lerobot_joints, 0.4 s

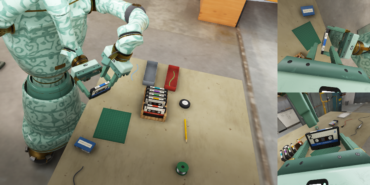R joints 155 -23 -144 128 -163 91 -38, 543 -33 169, 97 -1 -25, -1 -100 0, 99. L joints 115 3 -80 54 156 -128 14, 571 -18 229, -26 -21 -94, -96 0 26, 40. Torso joints 182. Camera 1150 -480 854, -49 55 -67, 66 74 12
{"right_j1.pos": 154.7, "right_j2.pos": -23.2, "right_j3.pos": -144.0, "right_j4.pos": 127.7, "right_j5.pos": -163.1, "right_j6.pos": 91.4, "right_j7.pos": -38.3, "right_grip.pos": 90, "left_j1.pos": 114.7, "left_j2.pos": 2.7, "left_j3.pos": -80.1, "left_j4.pos": 54.0, "left_j5.pos": 156.5, "left_j6.pos": -128.2, "left_j7.pos": 13.8, "left_grip.pos": 37, "t1.pos": 181.5}

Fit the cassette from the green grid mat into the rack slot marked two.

{"right_j1.pos": 154.6, "right_j2.pos": -23.1, "right_j3.pos": -144.0, "right_j4.pos": 127.6, "right_j5.pos": -163.1, "right_j6.pos": 91.5, "right_j7.pos": -38.4, "right_grip.pos": 83, "left_j1.pos": 112.7, "left_j2.pos": 2.7, "left_j3.pos": -79.9, "left_j4.pos": 56.1, "left_j5.pos": 154.1, "left_j6.pos": -125.8, "left_j7.pos": 13.8, "left_grip.pos": 22, "t1.pos": 181.6}
